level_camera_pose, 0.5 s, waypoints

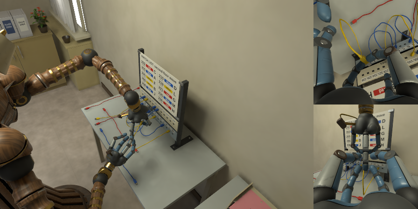R -155 1023 864, 50 -31 81, 72 67 -19, 43, tips 0 -31 179, 32 0 179, 0 32 179, -32 0 179. L -79 1012 986, 16 95 26, -85 0 53, 9, tips 0 14 161, 116 0 177, 0 -15 161, -117 0 177. Base. Camera 2049, 1 65 76, 100 -2 0
R461756466550469581572567481043t500500500i500500500m500500500r500500500 L480753496516595526415500553009t500500500i500500500m500500500r500500500 B500500500

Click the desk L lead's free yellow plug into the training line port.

R470756480550469581572567481024t500510497i487500496m500488496r513500496 L477755490516595525416500554000t500493495m500511491
